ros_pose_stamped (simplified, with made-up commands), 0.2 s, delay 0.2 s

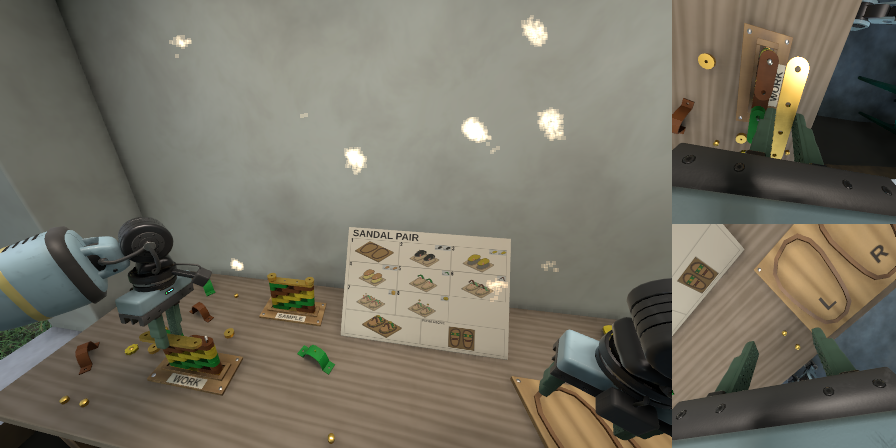R 425 -299 180, 23 -13 -96, -52 -85 -1, 66. L 446 398 150, -15 -1 -99, -99 -1 15, 21. Base. Camera 194 15 548, 89 15 -43, 16 -99 0
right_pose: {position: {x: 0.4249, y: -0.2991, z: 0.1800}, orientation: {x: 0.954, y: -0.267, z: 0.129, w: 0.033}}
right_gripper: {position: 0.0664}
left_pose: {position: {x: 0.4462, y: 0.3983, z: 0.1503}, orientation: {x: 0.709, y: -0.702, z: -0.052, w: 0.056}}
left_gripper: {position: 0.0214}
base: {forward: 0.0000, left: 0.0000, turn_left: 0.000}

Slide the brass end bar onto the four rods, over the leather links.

right_pose: {position: {x: 0.4249, y: -0.2992, z: 0.1800}, orientation: {x: 0.954, y: -0.267, z: 0.129, w: 0.033}}
left_pose: {position: {x: 0.4572, y: 0.3992, z: 0.1498}, orientation: {x: 0.705, y: -0.705, z: -0.052, w: 0.055}}
left_gripper: {position: 0.0001}
base: {forward: -0.0001, left: 0.0000, turn_left: 0.000}
